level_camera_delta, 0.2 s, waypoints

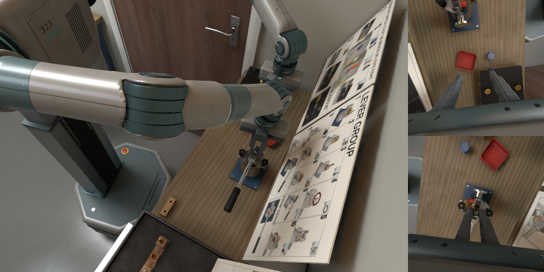R 171 754 449, -1 100 1, 93 1 -36, 18. L 246 737 634, 0 100 0, -88 0 47, 70. Base. Camera 903, 0 83 56, 100 0 0

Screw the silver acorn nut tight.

R501499499499551500497 L500500500 B500500500
